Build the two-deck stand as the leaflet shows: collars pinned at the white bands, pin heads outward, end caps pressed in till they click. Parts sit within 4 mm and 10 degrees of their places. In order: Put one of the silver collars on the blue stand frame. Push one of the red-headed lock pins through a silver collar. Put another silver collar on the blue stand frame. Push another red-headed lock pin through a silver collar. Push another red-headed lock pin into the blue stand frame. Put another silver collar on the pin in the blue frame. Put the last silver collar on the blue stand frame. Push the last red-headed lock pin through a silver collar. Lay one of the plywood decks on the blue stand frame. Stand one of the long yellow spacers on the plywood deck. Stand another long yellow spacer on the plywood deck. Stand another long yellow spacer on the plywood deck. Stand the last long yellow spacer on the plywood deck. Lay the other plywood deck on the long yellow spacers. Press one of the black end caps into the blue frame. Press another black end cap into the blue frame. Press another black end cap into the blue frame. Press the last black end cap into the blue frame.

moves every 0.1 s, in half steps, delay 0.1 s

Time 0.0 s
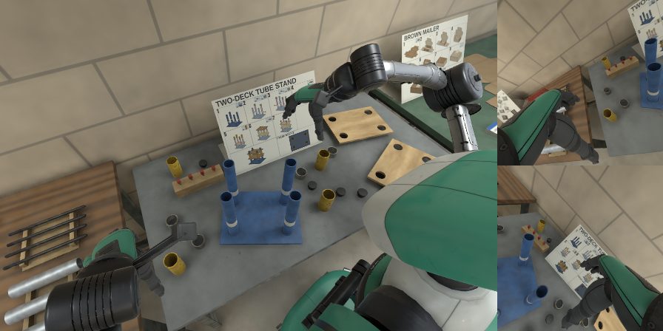C552 R532609369500600499436501577096t515488623i521606624m504606625r487607622l472604602e622592378 L448613283500600500564500423096t515512623i521394624m504394625r487393622l472396602e474619200

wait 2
Ri501500500r500489501l500498501
Ri502500500m501500500r500458494l502476507
Ri502500500m502500500r502437467l506446496
Rm502500500r503450448l507440468
Rl505462455
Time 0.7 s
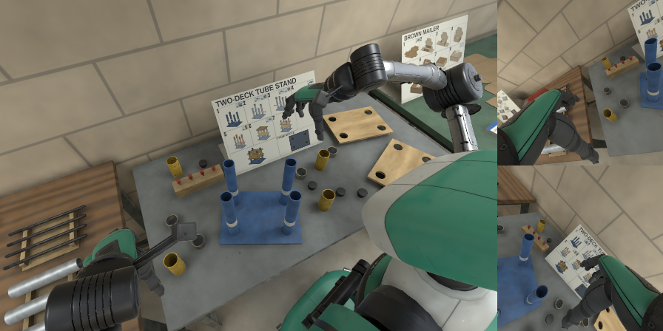C552 R532608369500600499436500577096t515488623i523605624m505606625r488561613l474576609e622592378 L448613283500600500564500423096t515512623i521394624m504394625r487393622l472396602e474619200

Rl501489465
Rl500500486
Ri500498501r500501495l500501494
R495504506t500506501i500491501m500494500
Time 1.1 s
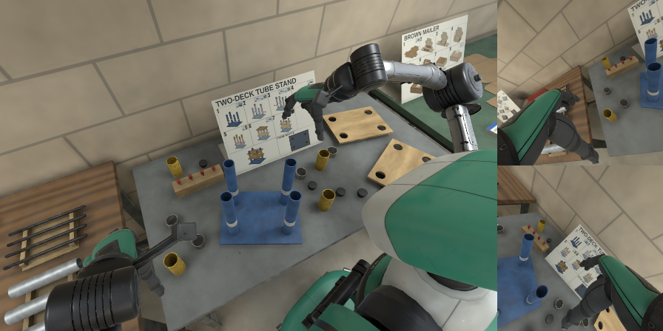C552 R532608369500600499436500577096t515488623i523606624m506606625r490539571l478538563e622592378 L448613283500600500564500423096t515512623i521394624m504394625r487393622l472396602e474619200

R483512514t500511501i500486501m500488500
R471520525t500512501i501488500m500488500
R465524533t500513500i501490500m500488500
R466524532t500511500i500496500m500489500
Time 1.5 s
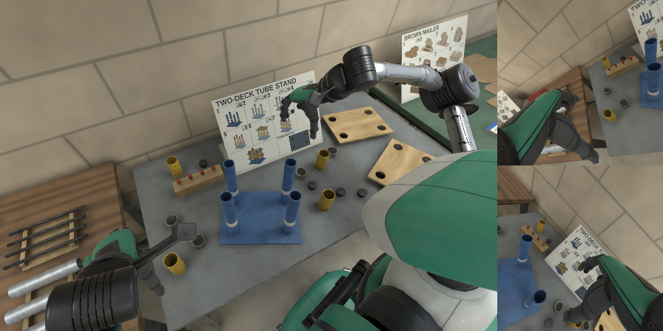C552 R529611372500600499436501577081t515498624i523592626m506596625r490540566l479539560e620593378 L448613283500600500564500423096t515512623i521394624m504394625r487393622l472396602e474619200

R474518526t500506500i500496500m500495500
R484510516t500501500i500501500 L502498499
Rt500511500i500495500m500496500r500500499l500501499
R500500500t500502500i500498500m500497500r500500499l500501500
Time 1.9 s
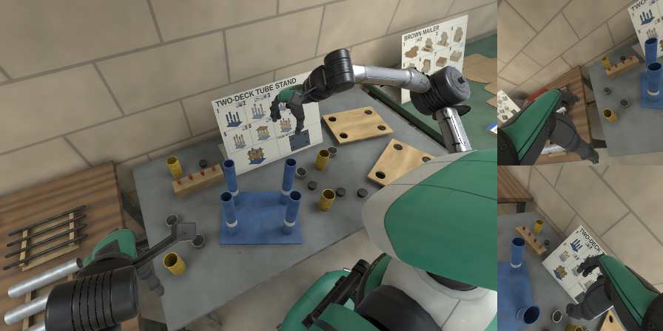C552 R523615378500600499436501577064t515507624i524587626m506587625r490540566l479539560e617595379 L448613283500600500564500423096t515512623i521394624m504394625r487393622l472396602e474619200

Rt500509500i500495500m500495500l500500499
Rt500496500i500500499m501500500r500500501l501500500
Ri500501500m500501500 B499501498
B498505494
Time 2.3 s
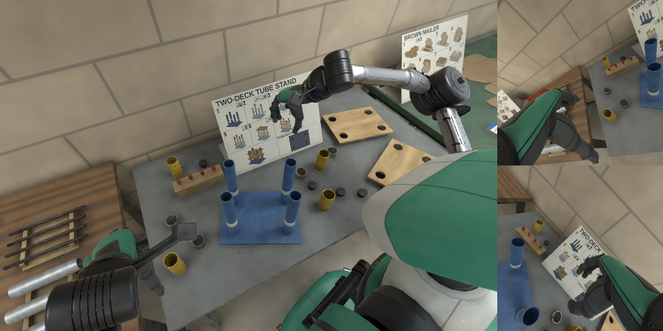C552 R523615378500600499436501577053t515514625i524583625m506583625r490540566l479539559e617595379 L448613283500600500564500423096t515512623i521394624m504394625r487393622l472396602e474619200

B496511489
B494517483
B493522476
B491527471
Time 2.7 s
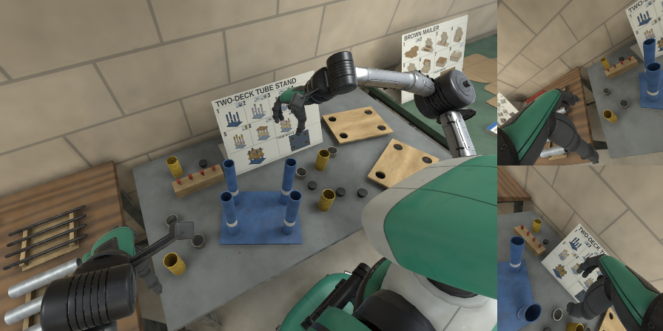C552 R524615377500600499438501578060t515510624i524585626m506584625r490540566l479539559e618595374 L447613284500600500562500422096t515512623i521394624m504394625r487393622l472396602e470619200

B489532466
B488536461
B487540457
B486543454
